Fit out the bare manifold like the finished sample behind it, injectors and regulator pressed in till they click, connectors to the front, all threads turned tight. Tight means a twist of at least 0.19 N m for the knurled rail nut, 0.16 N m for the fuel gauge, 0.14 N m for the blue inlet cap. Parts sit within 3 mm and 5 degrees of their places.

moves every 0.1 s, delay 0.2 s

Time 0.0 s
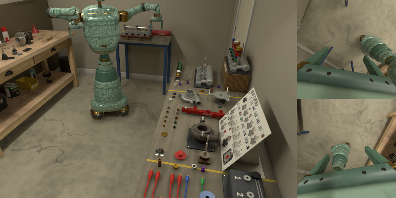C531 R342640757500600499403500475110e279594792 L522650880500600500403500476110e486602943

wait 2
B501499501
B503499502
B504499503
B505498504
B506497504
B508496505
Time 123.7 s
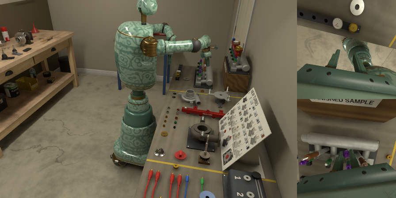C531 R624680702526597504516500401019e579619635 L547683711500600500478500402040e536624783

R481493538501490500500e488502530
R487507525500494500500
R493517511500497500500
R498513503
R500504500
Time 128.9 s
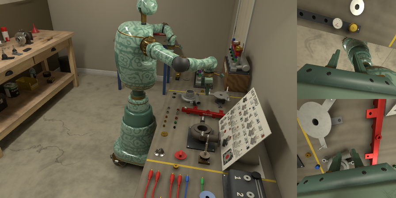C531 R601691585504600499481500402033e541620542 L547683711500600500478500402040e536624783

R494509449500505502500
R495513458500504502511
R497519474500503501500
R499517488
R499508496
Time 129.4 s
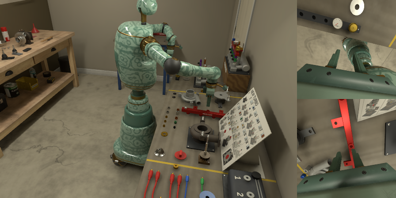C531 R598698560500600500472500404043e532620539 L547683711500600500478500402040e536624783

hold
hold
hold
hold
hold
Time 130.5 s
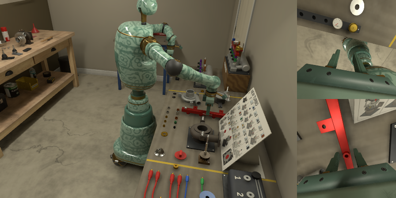C531 R598711558500600500471500404044e536623540 L547683711500600500478500402040e536624783

hold
R499499500500500500460
R500499500500500500460
R500499500500500500461
hold
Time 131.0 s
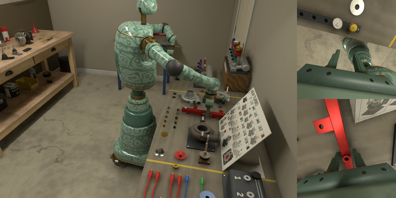C531 R598712558500600500471500404023e536623540 L547683711500600500478500402040e536624783

R500497501
R502487506
R504474513
R506463521
R508456528
R508456533500502500500
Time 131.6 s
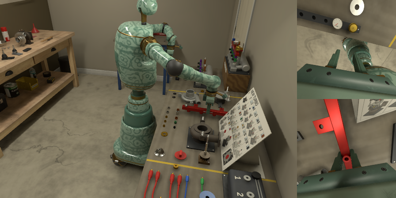C531 R599705562500600500471500404024e536622540 L547683711500600500478500402040e536624783

R506460537500504500500
R503466541500508500500
R501472545500512500500e519492510
R497480547501515500500e519493511
R495487546501516500500e519497512
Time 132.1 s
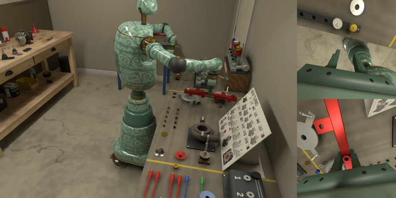C531 R603684581500600499462499408024e543618544 L547683711500600500478500402040e536624783

R493492544500517500500e521499514
R493494543500517500500e520499514
R493493543500517500500
R492493543501517500500
R492494542501517500500
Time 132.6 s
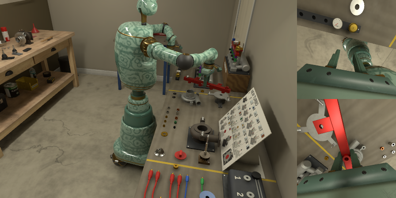C531 R600679605500600499434500425024e555617552 L547683711500600500478500402040e536624783

R493494542500517500500
R493494542500518500500
R493493543500518500500
R493494543500517500500
R493494542501517499500
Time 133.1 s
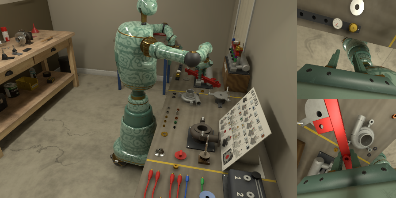C531 R596676629500600499412499452024e567618565 L547683711500600500478500402040e536624783

R493494542501518499500
R493493542501517500500
R493493542500517500500
R493493543500517500500
R493494545500517500500
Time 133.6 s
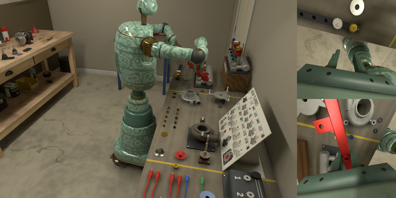C531 R593674652500600500401500484024e577620584 L547683711500600500478500402040e536624783

R495495547501517499500
R497495550501515499500
R500497552500511499500
R504499553500508499500
R507500552501505499500
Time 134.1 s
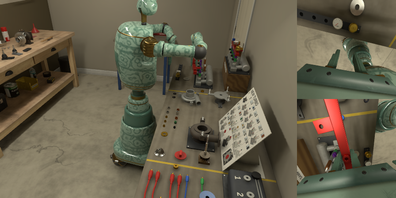C531 R590672678500600500401500516024e582621609 L547683711500600500478500402040e536624783

R509501551
R511502550
R510501542e487503546
R508500531e488503536
R504500516e493500520
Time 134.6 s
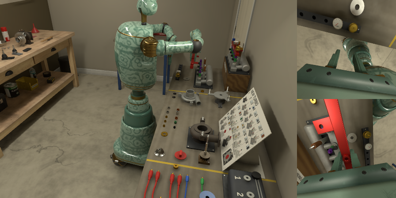C531 R595673706499600499402500522024e578621637 L547683711500600500478500402040e536624783

R502499504
hold
R501498499500500500500
hold
hold
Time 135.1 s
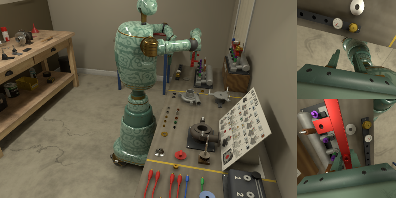C531 R596674712500600500402500522024e576621642 L547683711500600500478500402040e536624783

R507499497
R516500495
R520500494
R519500495
R519500495
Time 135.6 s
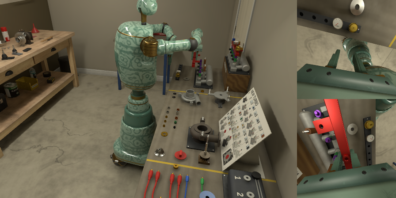C531 R601675711500600500402500522024e576621643 L547683711500600500478500402040e536624783

R519500495
R518500496
R516501496
R509505497
R502510499
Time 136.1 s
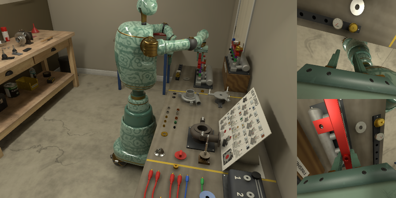C531 R611676708500600500402500522024e574620647 L547683711500600500478500402040e536624783

R500512500
R499511500
R499506500
hold
hold
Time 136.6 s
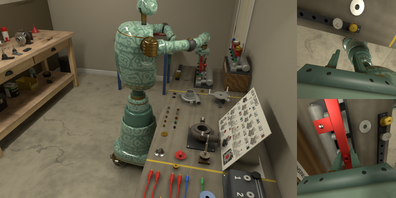C531 R613682708500600500402500522024e573624647 L547683711500600500478500402040e536624783

R499500499499499500517
hold
R499499499500500500500
R500496499
R500485499
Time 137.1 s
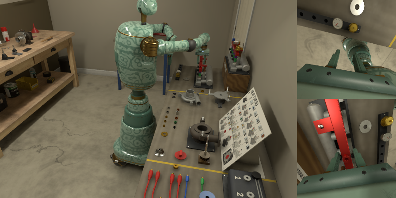C531 R613682708500600500402500521041e574624647 L547683711500600500478500402040e536624783

R499473498
R497466490
R495468478
R492484463
R489501453500499501500e516506443
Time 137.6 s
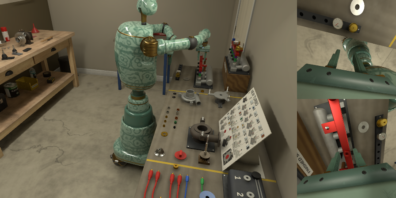C531 R612670705500600500402500521041e577616639 L547683711500600500478500402040e536624783

R488508449e512511443
R488509449499499501500
R488510449
R488510449
R488511448500499501500
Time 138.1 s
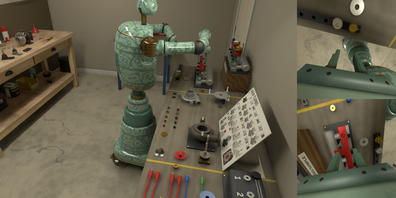C531 R607671680501600500402501520041e582619609 L547683711500600500478500402040e536624783

R488510449
R488510449499499501500
R488510449499499501500
R488510449
R488510449500499500500
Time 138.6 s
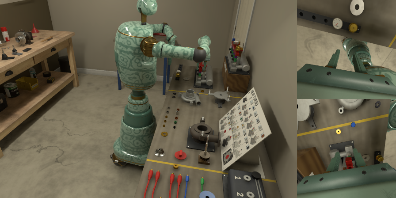C531 R601676653500600500402500518041e576622581 L547683711500600500478500402040e536624783

R488510449
R488510449499499501500
R489509449499499501500
R489509450
R488509451500499500500
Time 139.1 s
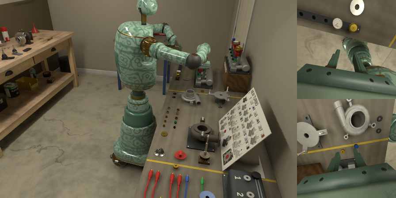C531 R595681625500600500401500516041e561623558 L547683711500600500478500402040e536624783

R488509451
R489509450
R489510451500499501500
R489514453
R490519458
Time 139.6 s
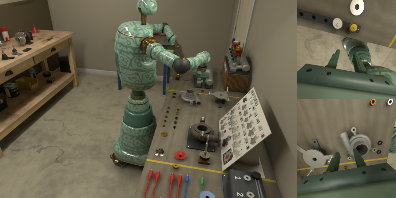C531 R589687598500600500401500515041e540622542 L547683711500600500478500402040e536624783

R494523472
R497524487
R499516496
hold
hold
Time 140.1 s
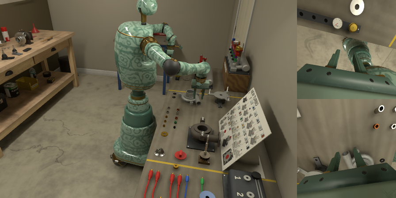C531 R585698582499600500401499514041e532622538 L547683711500600500478500402040e536624783

hold
hold
B500499499
B500494490
B501484474
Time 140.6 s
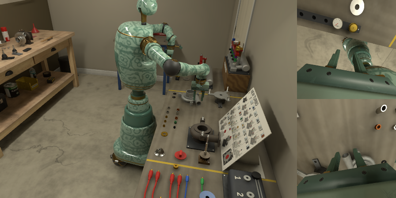C531 R585698582500600500401500515041e532622538 L547683711500600500478500402040e537624782

B502473457
B502464445
B501460438
B501460438
B501465444
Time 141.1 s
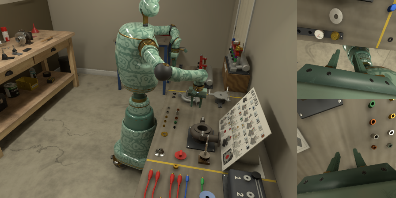C531 R573699550500600500405500531041e513622516 L557684683500600500462500407040e558624757

B501473456
B500483472
R500498503499499500500
hold
hold
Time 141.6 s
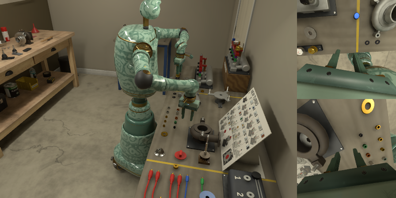C531 R558699526500600501410500543041e494622501 L560683660500600501450500414040e572624732

R500500500
hold
hold
hold
hold
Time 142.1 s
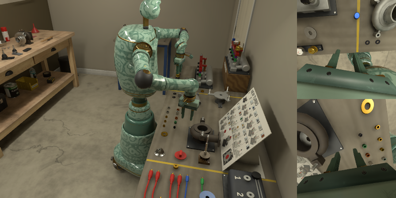C531 R559698527500600500410500543041e494622501 L560683661500600500450500413040e572624733

hold
R499486499 L509500496500498500500
R498474496 L520503491500496500500
R494479480500498500500 L531511487500494500500
R489490463500497500500 L539520483500493500500
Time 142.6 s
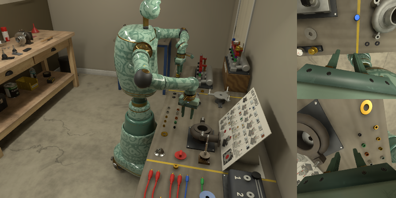C531 R558693526500600500410500543041e492621501 L564684659500600500453500412040e572625731

R486498454500497500500 L543523481500493499500
R485502452500496500500 L544524481500492499500
R485503452500496500500 L544524482500492499500e504520477
R485503452500496500500 L544524481499492499500
R485503452500497500500 L544524481499492499500
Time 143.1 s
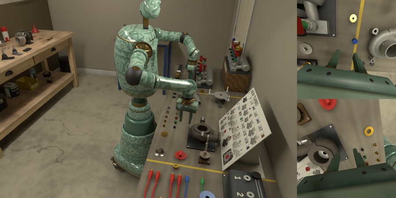C531 R551691503500600500407500536041e481617501 L587696649499600501465500406040e575633720

R486503452499497500500 L542523482500492499500
R485504453499496500500 L532522486500494499500
R485504453500496500500 L523519491500496498500
R485503452500496500500 L512511496
R485503452499496500500 L504503499499499499500
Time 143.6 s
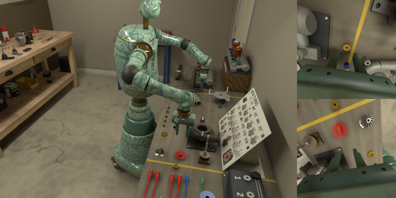C531 R543693476500600501405500530041e479617502 L606708641499600501477501403040e576641706

R486504453499496500500 L500500500
R486507454499497500500
R488518460499497500500
R490528468499497500500
R495531481
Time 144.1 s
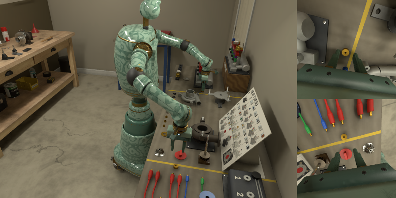C531 R536698451500600501403500524041e488620501 L607709641500600500478500402040e576642705

R498527493
R499516499
hold
hold
hold
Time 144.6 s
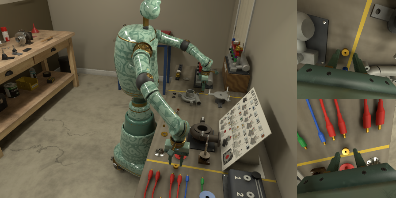C531 R534709446500600500403500522041e496626502 L607709641500600500478500402040e576642705

hold
hold
L500500499
hold
R500500500
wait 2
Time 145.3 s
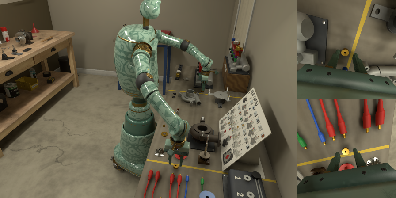C531 R534709446500600500403500522041e496626502 L607709640500600500478500402040e576642705

hold
L499505502
L498510504
L499512503
L500511501
L499507500
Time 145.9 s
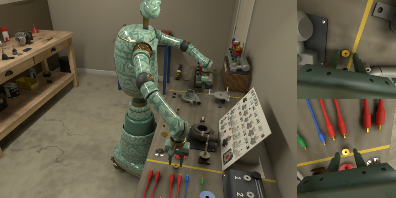C531 R534709446500600500403500522041e496626502 L607712641500600500478500402040e575644705

L499502500500500500460
hold
hold
hold
L500497500
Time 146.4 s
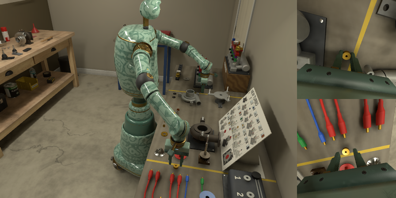C531 R534709446500600500403500522041e496626502 L607715641500600500478500402023e575645705

L500485500
L500470500
L500458500
L500450501500499500500
L500448502500498500500
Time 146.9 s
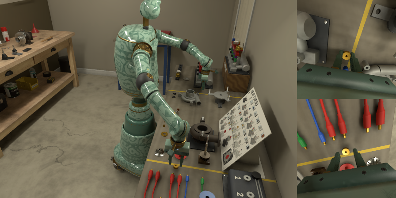C531 R534709446500600500403500522041e496626502 L607703641500600500478500402023e577638707

L501448505500496500500
L503450514500491501500
L504455524501484501500
L507464535501476501500
L509473543500471500500
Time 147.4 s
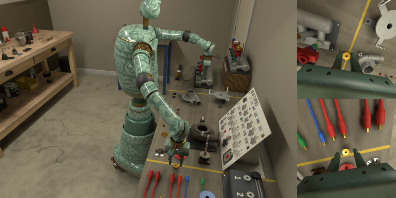C531 R534709446500600500403500522041e496626502 L608677647500600500492500400023e578621714

L510481548500467500500
L510486550500465501500
L511489551500465501500
L511490551501465500500
L510490551501465500500
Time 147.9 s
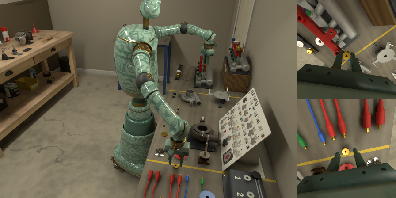C531 R534709446500600500403500522041e496626502 L614667672500600500551500414023e572611732

L510489551500465500500
L510489551500465500500
L511490551501465500500
L511490550501465500500
L511491550501466500500
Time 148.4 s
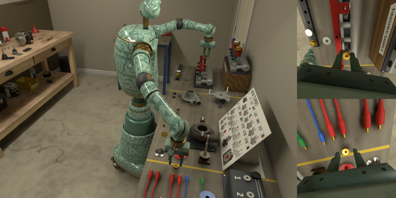C531 R534709446500600500403500522041e496626502 L620661700500600500593500464023e563606746

L510494550501466500500
L509500546500468500500
L506511531500478499500
L503521515501490499500
L501515504501497500500
